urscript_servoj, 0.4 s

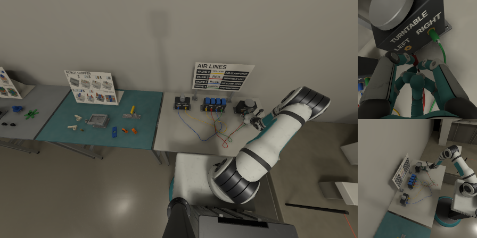R joints 42 62 99 -61 -34 -156, 613 -330 58, 72 1 -70, -70 0 -72, 27, tips 0 -23 145, 11 1 144, -10 -14 110, 13 -19 86, -10 0 144. Torso joints 889. Base. Camera 10 190 940, 51 5 -86, 9 -100 0
servoj([0.7290, 1.0897, 1.7240, -1.0565, -0.5911, -2.7281])
rq_move(212)
set_thumb([0.000, -0.023, 0.145])
set_index([0.011, 0.001, 0.144])
set_middle([-0.010, -0.014, 0.110])
set_ring([0.013, -0.019, 0.086])
set_little([-0.010, 0.000, 0.144])
set_torso([0.889])
set_base([0.000, 0.000, 0.0000])

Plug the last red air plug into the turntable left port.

servoj([0.7245, 1.0891, 1.7269, -1.0490, -0.5909, -2.7325])
rq_move(209)
set_index([-0.002, 0.002, 0.136])
set_middle([-0.013, -0.018, 0.101])
set_ring([0.012, -0.017, 0.094])
set_little([0.003, 0.001, 0.136])
set_base([0.000, 0.000, 0.0004])
